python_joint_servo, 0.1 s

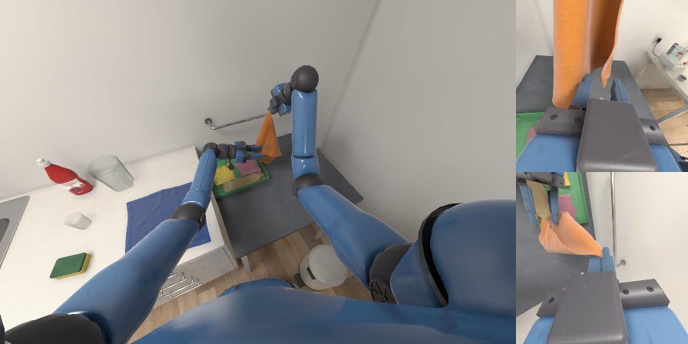R joints 2 48 99 15 -108 -102, 712 -180 1235, 60 23 -76, 72 26 65, 5. L joints -12 42 49 75 -77 -85, 663 -125 1048, 3 -97 -24, -100 -3 0, 38. Torso joints 712. Base. Head -10 52. Camera 104 -13 1631, 60 -11 -79, -17 -98 0
right.servo_j([0.031, 0.832, 1.735, 0.264, -1.892, -1.777])
right.gripper.move(0.005)
left.servo_j([-0.213, 0.734, 0.863, 1.313, -1.337, -1.488])
left.gripper.move(0.038)
torso.move(0.712)
base.move(0.000, 0.000, 0.000)
head.move(-0.176, 0.909)

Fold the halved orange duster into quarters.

right.servo_j([0.032, 0.832, 1.736, 0.265, -1.892, -1.776])
left.servo_j([-0.221, 0.722, 0.889, 1.308, -1.333, -1.471])
left.gripper.move(0.033)
